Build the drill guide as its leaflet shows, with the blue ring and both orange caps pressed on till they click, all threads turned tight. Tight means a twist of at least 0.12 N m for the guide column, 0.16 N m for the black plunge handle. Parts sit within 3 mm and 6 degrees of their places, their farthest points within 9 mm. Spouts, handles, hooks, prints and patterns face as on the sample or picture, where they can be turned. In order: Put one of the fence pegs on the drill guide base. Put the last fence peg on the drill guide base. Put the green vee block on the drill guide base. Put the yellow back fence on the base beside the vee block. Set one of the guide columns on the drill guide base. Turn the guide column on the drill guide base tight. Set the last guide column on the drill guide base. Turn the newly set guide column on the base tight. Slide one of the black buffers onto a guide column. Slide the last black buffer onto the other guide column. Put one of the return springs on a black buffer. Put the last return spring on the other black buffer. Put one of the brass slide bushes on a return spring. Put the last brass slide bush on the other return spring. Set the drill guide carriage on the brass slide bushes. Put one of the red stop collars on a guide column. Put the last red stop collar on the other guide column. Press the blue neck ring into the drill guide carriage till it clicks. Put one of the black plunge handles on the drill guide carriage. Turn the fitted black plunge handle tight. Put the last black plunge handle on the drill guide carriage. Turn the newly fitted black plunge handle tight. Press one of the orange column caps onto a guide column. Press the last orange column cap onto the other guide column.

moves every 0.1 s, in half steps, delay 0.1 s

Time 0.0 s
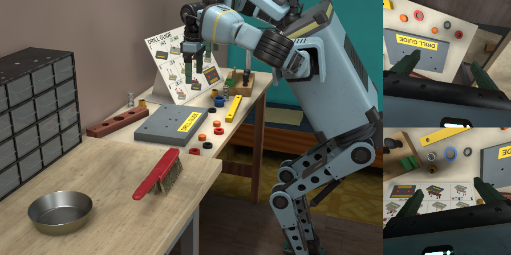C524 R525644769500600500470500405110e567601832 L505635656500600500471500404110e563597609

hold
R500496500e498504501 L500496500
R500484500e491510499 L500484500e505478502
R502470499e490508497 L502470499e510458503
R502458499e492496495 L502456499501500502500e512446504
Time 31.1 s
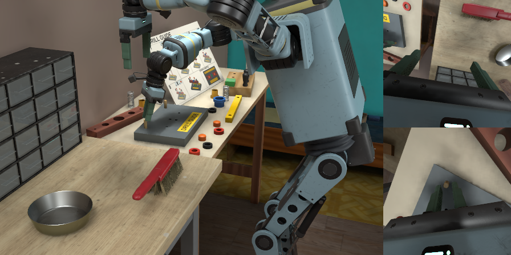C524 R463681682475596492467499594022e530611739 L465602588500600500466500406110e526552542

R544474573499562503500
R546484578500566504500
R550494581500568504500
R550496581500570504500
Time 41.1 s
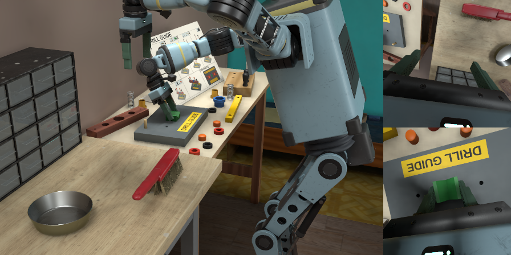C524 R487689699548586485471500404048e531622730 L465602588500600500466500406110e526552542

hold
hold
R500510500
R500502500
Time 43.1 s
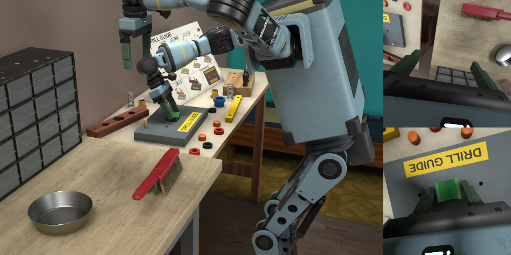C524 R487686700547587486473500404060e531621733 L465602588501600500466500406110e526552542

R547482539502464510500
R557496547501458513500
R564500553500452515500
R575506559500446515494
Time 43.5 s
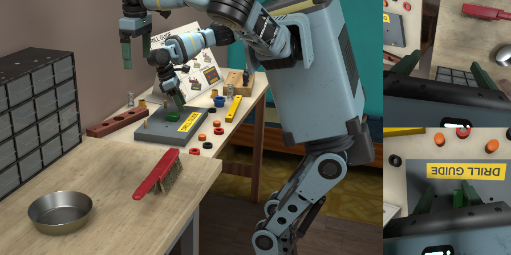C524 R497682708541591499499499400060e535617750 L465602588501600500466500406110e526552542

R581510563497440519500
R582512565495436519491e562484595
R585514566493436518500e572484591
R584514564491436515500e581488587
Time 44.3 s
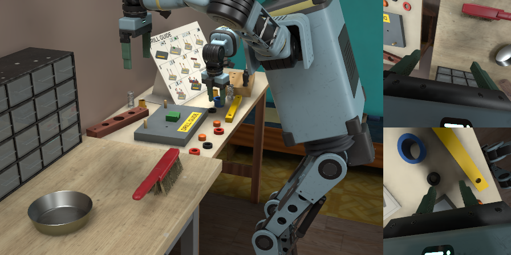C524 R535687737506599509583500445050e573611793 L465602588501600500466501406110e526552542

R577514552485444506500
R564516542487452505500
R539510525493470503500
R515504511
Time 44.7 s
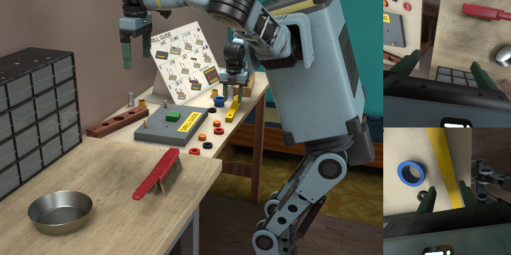C524 R549690746499600500597501476050e596609801 L465602588500600500466500406110e526552542

R503502501499498498500
hold
hold
hold
hold
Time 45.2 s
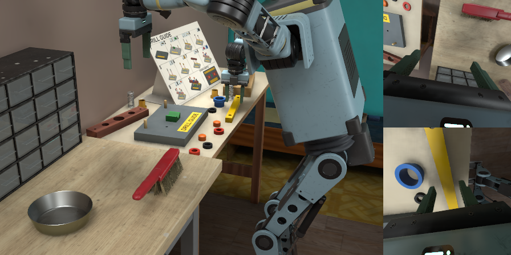C524 R549690746500600500597500477050e596609801 L465602588500600500466500406110e526552542

hold
R499500503
hold
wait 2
R500520500
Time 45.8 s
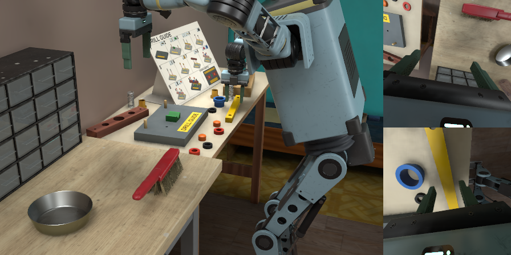C524 R549690746500600500597500477050e596609801 L465602588500600500466500406110e526552542

R502540499
R502544499
R499536498
R500522500
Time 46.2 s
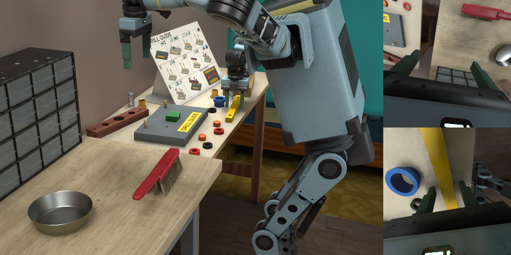C524 R549698746500600500597500477050e595611800 L465602588501600500466500406110e526552542

hold
hold
R500500500500500500460
R498500501500500500460
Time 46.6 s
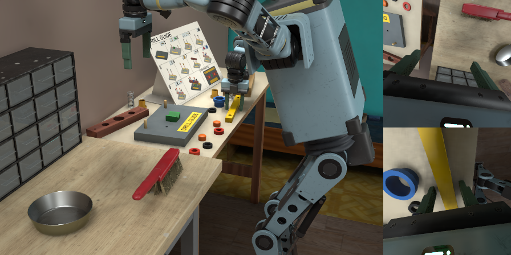C524 R550700746500600500597500477050e594613800 L465602588500600500466500406110e526552542

R498500501500500500460
R500500500500500500469
hold
hold
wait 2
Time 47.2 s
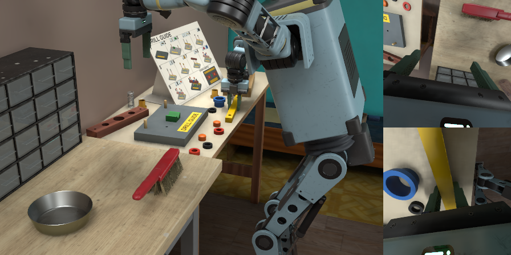C524 R549700746500600500597500477027e594613800 L465602588501600500466500406110e526552542

R494478492
R485458480
R467452458e449486491
R452456438500502500500e420492480
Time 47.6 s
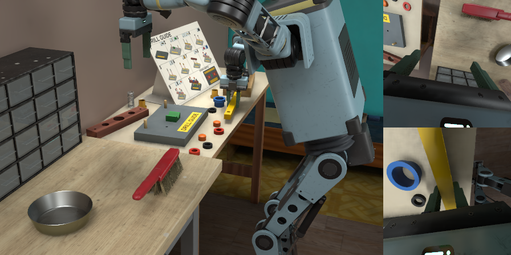C524 R547694743500600500597500477027e593612800 L465601588500600500466500406110e526552542

R441462427e406500468
R436468425500502500500e405504460
R430474432e409502454
R422476440498502501500e417498453
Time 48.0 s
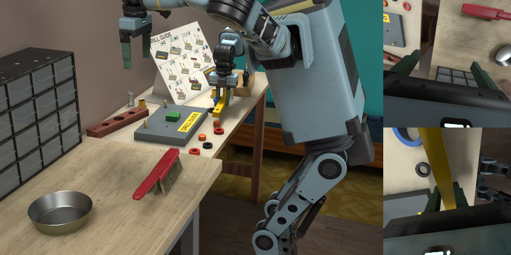C524 R534687728500600500597500476027e574611793 L465602588500600500466500406110e526552542

R416478447498502501500e422496450
R412480453500502500500e430496447
R409480460501502502500e437494449
R407480466499502503500e443492448
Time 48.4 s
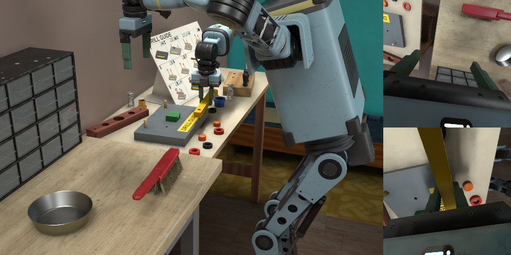C524 R516682717501600500597500474027e557611782 L465601588500600500466500406110e526552542

R407484470e447494447
R402480474501502502500
R403484476500502500500
R403488476500502500500
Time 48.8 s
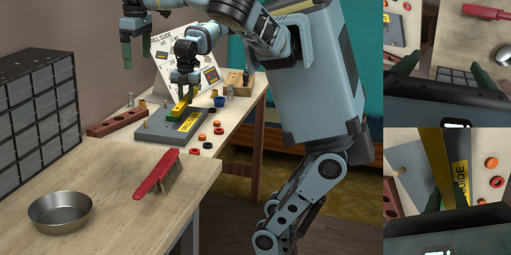C524 R495679711500600500596500473027e545609771 L465601588500600500466500406110e526552542

R404492478
R406496477499502503500
R419506483
R438514487501502502500
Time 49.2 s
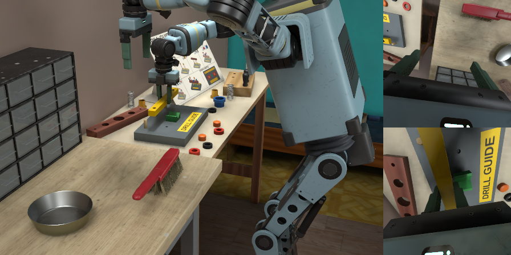C524 R475677706501600499596499471027e535610755 L465602588500600500466500406110e526552543

R465514493
hold
hold
hold
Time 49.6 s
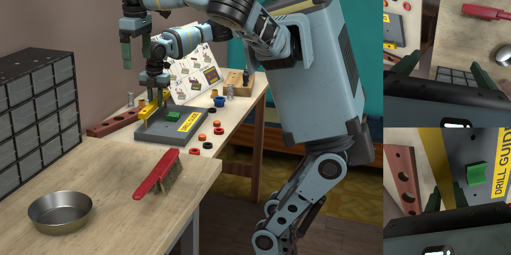C524 R468680705500600500596500471027e532611746 L465602588501600500466500406110e526552542

hold
R501508502
R502516504
R500518504501500497500
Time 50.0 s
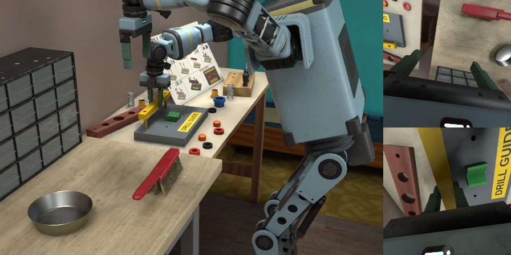C524 R469681705500600500596500471027e532612746 L465602588500600500466500406110e526552542

R499514503
R500514500500500500500e498500496
R502516499
hold
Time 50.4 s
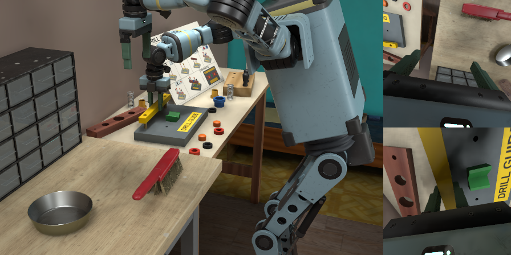C524 R469684706501600500596499471027e532613745 L465602588500600500466500406110e526552542

R501508502
hold
hold
hold
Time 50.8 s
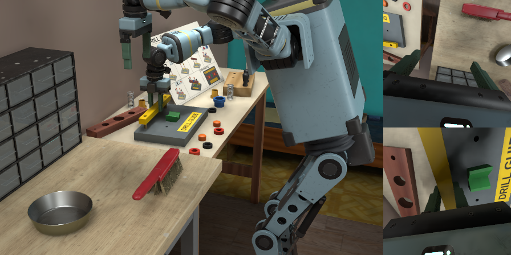C524 R469685705501600500596499471027e532613745 L465602588501600500466500406110e526552542

R500512500
R500520500
R500524500
R500526500
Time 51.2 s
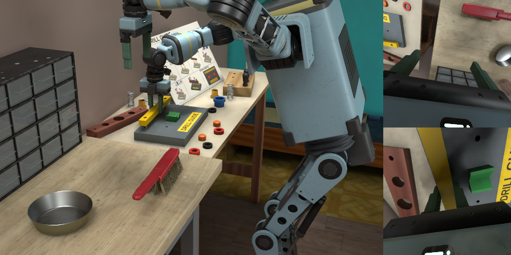C524 R469687705501600500596499471027e532615744 L465602588500600500466500406110e526552542

R501526502
R501526502
R501526502
R501528502
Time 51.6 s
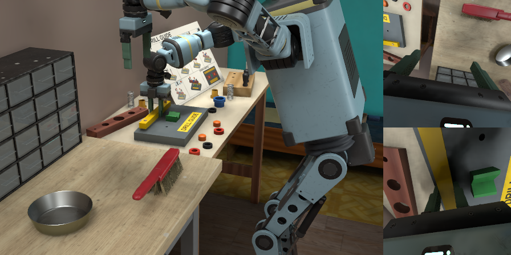C524 R469690705500600499596500471027e533616744 L465601588500600500466500406110e526552542

hold
hold
R498508501
R498500501
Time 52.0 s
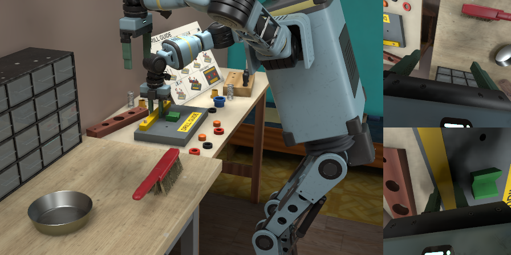C524 R469692705501600501596500471027e532617743 L466602588501600500466500406110e526552542

R500498500
hold
hold
hold
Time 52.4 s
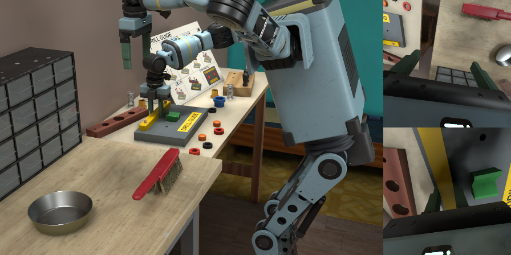C524 R469692705501600501596499471027e532617743 L465602588500600500466500406110e526552542

R498498501498500501512
hold
hold
hold
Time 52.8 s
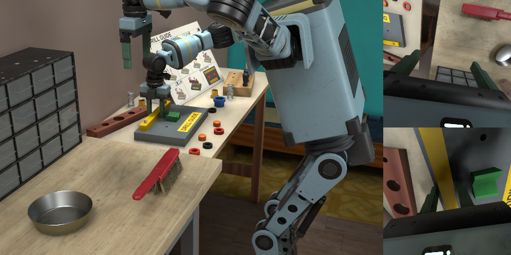C524 R469691706501600500596500471039e532617743 L465601588500600500466500406110e526552542

R502496499
R503474503
R509450511500502500500
R530442535500504500500e516462563
